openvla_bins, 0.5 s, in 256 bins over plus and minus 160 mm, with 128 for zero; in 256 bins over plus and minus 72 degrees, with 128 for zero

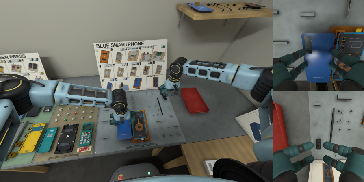R 204 21 662, 0 64 77, -99 11 -9, 20, tips 19 -18 110, 19 18 109, -19 18 109, -19 -19 110. L -72 175 588, 0 64 77, 99 -9 8, 54, tips 19 35 117, 19 -36 118, -19 -35 118, -19 35 118. Base. Head -8 50. Camera 598, 0 -64 -77

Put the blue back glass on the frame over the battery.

129 128 129 128 128 128 45 128 128 128 128 128 128 128 128 128 128 128 128 179 124 132 127 128 128 90 128 128 128 128 128 128 128 128 128 128 128 128 128 128 128 128 128
